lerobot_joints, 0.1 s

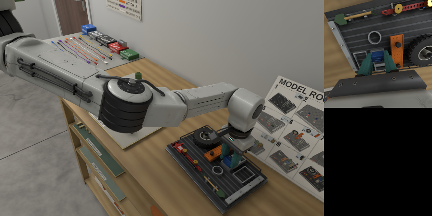R joints 72 78 -100 67 82 -76 6, 790 -449 60, 0 0 -100, 15 99 0, 34. Torso joints 471. Base. Camera 270 -661 649, 55 58 -60, 74 -67 3
{"j1.pos": 72.0, "j2.pos": 77.9, "j3.pos": -99.9, "j4.pos": 67.3, "j5.pos": 82.5, "j6.pos": -76.4, "j7.pos": 5.6, "grip.pos": 36, "t1.pos": 470.6, "forward.pos": 0.0, "left.pos": 0.0, "turn_left.pos": 0.0}

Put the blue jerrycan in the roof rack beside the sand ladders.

{"j1.pos": 72.0, "j2.pos": 77.8, "j3.pos": -100.0, "j4.pos": 67.3, "j5.pos": 82.4, "j6.pos": -76.3, "j7.pos": 5.8, "grip.pos": 47, "t1.pos": 470.5, "forward.pos": 0.0, "left.pos": -0.1, "turn_left.pos": 0.0}
